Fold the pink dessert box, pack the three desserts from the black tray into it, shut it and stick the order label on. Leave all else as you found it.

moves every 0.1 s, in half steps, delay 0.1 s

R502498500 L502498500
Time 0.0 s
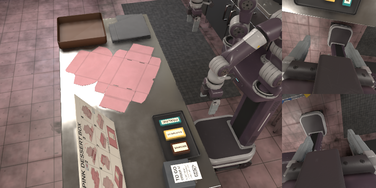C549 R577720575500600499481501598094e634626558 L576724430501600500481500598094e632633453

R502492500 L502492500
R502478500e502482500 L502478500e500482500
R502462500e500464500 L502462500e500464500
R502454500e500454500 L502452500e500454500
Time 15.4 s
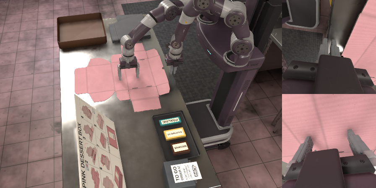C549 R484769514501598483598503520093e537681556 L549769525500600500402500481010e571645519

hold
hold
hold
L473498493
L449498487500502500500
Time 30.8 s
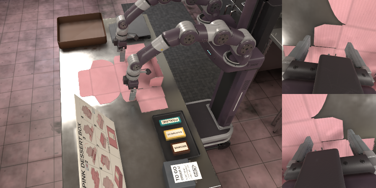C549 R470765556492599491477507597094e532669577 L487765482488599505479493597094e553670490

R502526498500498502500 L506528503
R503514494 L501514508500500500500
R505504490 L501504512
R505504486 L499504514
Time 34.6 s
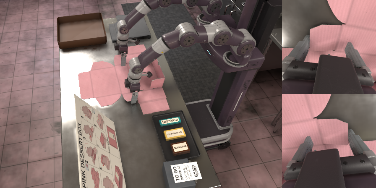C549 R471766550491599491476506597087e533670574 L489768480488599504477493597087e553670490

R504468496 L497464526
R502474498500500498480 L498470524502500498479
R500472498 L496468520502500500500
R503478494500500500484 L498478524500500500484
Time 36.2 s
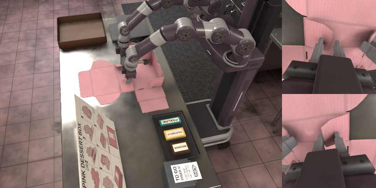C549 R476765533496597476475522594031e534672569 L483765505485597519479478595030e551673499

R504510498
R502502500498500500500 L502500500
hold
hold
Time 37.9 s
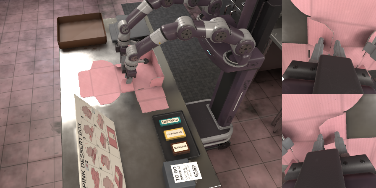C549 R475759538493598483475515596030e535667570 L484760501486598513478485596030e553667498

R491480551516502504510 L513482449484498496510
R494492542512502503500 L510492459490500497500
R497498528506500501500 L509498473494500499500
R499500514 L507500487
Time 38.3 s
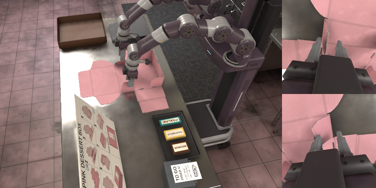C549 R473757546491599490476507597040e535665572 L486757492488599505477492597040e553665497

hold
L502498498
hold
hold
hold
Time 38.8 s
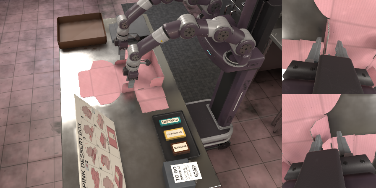C549 R472757547492599491476507597040e535666573 L486758491488599504477493597040e554665496

R531492513500500500503 L534494501500500498503
R559488532500500498525 L567488497500500496526
R570480563500500496500 L591482473500500496500
R561480591503500494527 L596480443501500494526
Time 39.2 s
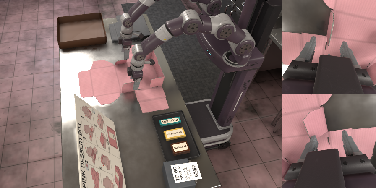C549 R479756552492599491476507597065e537659574 L494756491489599505477493597066e557659496

R549484613505500494500e510450557 L593484419499500494500e523476476
R536492620505500494500 L584492408499500494500
R532506602 L574506421
R529520571502500496500 L560520448500500496500
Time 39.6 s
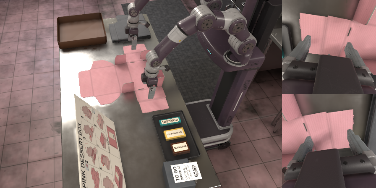C549 R489754577495600493476506597092e541647588 L515754473492600505477494597092e568649486

R518516540 L535516473
L513506489
hold
R502498500
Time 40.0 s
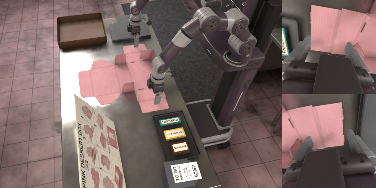C549 R491756582496600494476505597092e541647591 L519757469494600505477494597092e569649483

R504502500 L502502500
R504522502 L503522494
R504542502500502500500 L503542486498500500500
R502552502 L504552482
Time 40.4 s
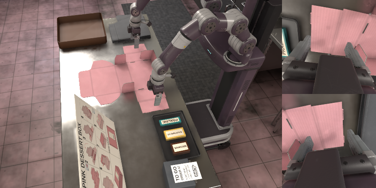C549 R492760582497600494476505597092e540649591 L519760468494600504477494597092e568650483

R502552502 L504552484
R502540504 L503542488
R502526502 L505526494
R504512496 L502512504
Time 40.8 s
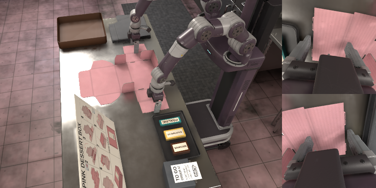C549 R491770583497600494477505597092e536656591 L519770465494600504477495597091e565658480

R505504490 L501506510
R505504488 L501506514
R505502486 L499504514
R505496490 L499496514
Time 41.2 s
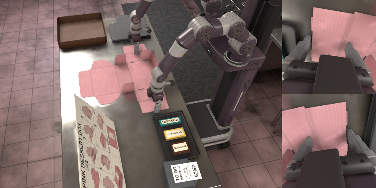C549 R492770581496600495477504597093e536657590 L519771466494600502477497597093e564659481

R503486494 L499488510
R503472494 L501474510
R507462489 L503462514
R510454483 L500454520
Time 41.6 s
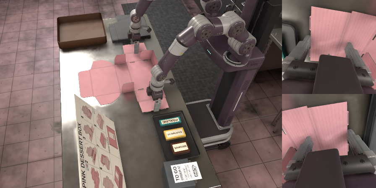C549 R492765580496600495477504597094e538653589 L519766467494600502477496597093e566655482

R509454475 L497454528
R509456469 L494456536
R507464467 L494464536
R507480475 L497480528
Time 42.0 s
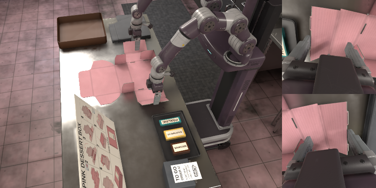C549 R493756576496600495477504597093e542647587 L518757472494600502477497597092e568649486

R503496490 L499496510
R498512516 L506512482
R494528538 L510526461
R494540540 L510538459
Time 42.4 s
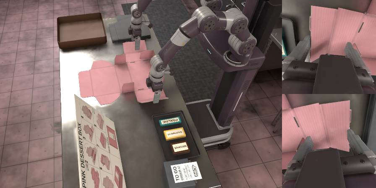C549 R493757577496600495477504597092e541647587 L518758471494600503477496597092e568650485

R495548532 L509548469
R498546518 L506546482
R501538508 L505538492
R504522504 L504522498
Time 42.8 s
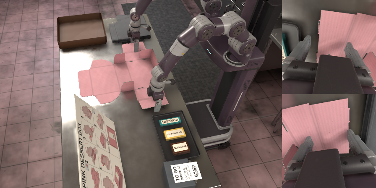C549 R491767583497600494477505597092e537654591 L519768465494600504477495597092e566656480

hold
hold
hold
R500502504 L499492508
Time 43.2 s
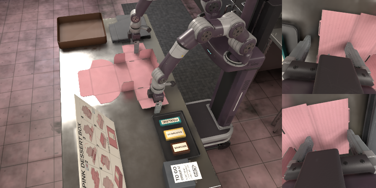C549 R491769583496600494477505597092e536656591 L520770465494600504477495597092e565658479

R497506510 L498488516
R495508514 L498486522
R495510512498498500500 L496488522
R496510504 L496492520
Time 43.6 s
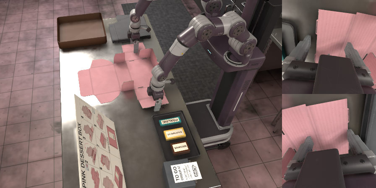C549 R491769584496600495477504597092e535657592 L519768468494600504477495597092e565657482

R500510496 L496500516
R501510490 L497502512
R501508488 L497500510
R503500488 L499496506
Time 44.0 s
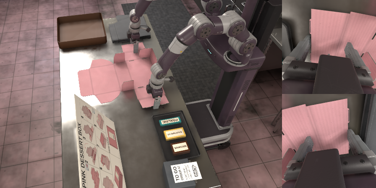C549 R490769584496600496476503597093e535657591 L518768471494600504477495597092e565657483

R503492490 L500492504
R503478492 L499484508
R503464494 L501478512
R505456488 L502474516500500502500
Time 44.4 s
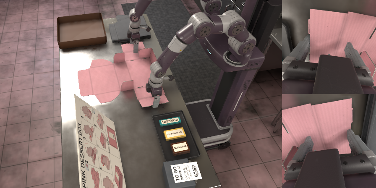C549 R491766582496600494476505597092e537654591 L518766472494600504477495597092e565655485

R508452481 L500472518
R509454475 L498474518
R507462473 L496478518
R504478482 L499486512
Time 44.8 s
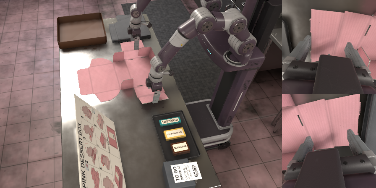C549 R492757577496600494476505597092e541648588 L517760476493600503477495597092e567651487

R502494496 L502494502
R498512522 L506498479
R494526542 L510502459
R492540541 L510520459
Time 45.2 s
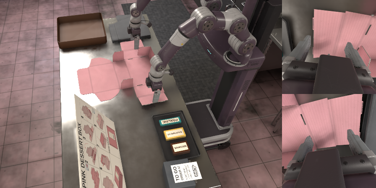C549 R491759581497600493476506597092e540649590 L518760472493600504477495597092e567651485

R495548532 L509542469
R496548520 L506548481
R499540508 L505540490
R502522502 L504522498
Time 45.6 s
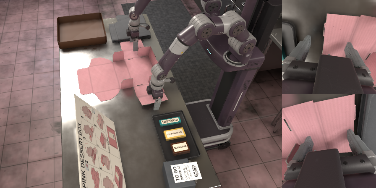C549 R490768585497600493476506597092e536655593 L519768468494600504477495597092e566656482

hold
L502500502500500500500
R504502500
R502502504 L502498504
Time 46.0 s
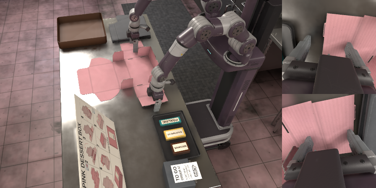C549 R490769585496600494476505597092e535657592 L519770468494600504477495597092e565658481

R492502521498498500500 L500498524500496500500
R482502536498496500500 L500498542500494500500
R485502533 L499498534
R492502515
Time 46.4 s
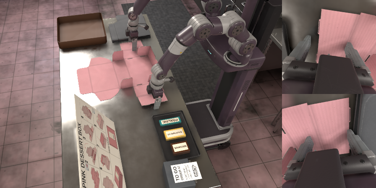C549 R487769589497600494474505597092e535658595 L519770473494600504474495596092e564657484

hold
hold
R497506508500496502500 L499496512
R493512513 L498496524
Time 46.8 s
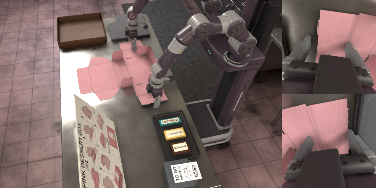C549 R487769590497600494474505596092e534659596 L519770473494600504474495596092e564657485

R493512507 L498498524500498500500
R498512498 L496502518
R501510492 L495502514500500500500
R501508490 L495500512
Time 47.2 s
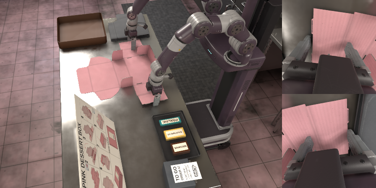C549 R486769591496600495473503596093e534659596 L518770478494600504473495596092e563657487

R503502490 L497496508
R503494490 L500490504
R503480490 L501482506
R505464490 L501474510
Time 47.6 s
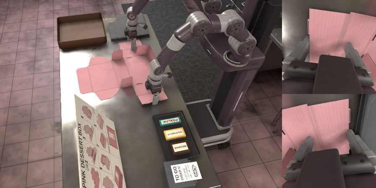C549 R486768590496600495473504596092e535658595 L517769479494600504473495596092e564656488

R507454487 L500468516
R508452481 L500464520
R509456475 L498468522
R509462473 L496472522
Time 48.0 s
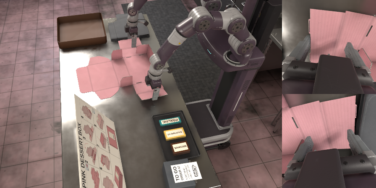C549 R487759586496600493473505596092e538651593 L516762483493600504474495596092e566651491

R506476482 L497484514
R504494496 L500492502
R498512522 L508498481
R492526541 L512502461
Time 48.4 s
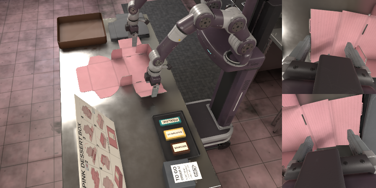C549 R487757585496600493473505596092e539650593 L516760483493600504474495596092e566650491

R490540541 L512522457
R493550531 L509542467
R496548518 L506548481
R499538508 L503538492
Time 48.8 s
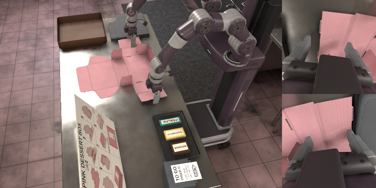C549 R485766592497600493473505596091e535657597 L518767476494600504474494596092e565655486

R502528502 L504522498
hold
hold
hold
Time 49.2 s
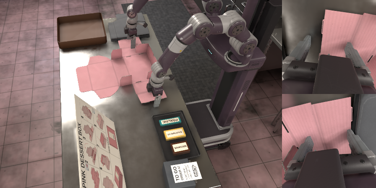C549 R485767592495600497473502596092e535658596 L519770475493600504474494596092e564657486

R495532512488496497500 L491500527
R490538519486496497500 L485500547498498500500
R491536513486496497503 L486498543
R493506505500500500500 L493500505500500500494
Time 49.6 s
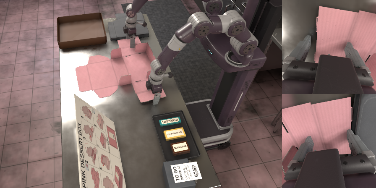C549 R484767594496600496473503596091e534659597 L518770480493600504473494596092e563657489

R496506504500500500500 L497502492
hold
hold
R504504498494498501497
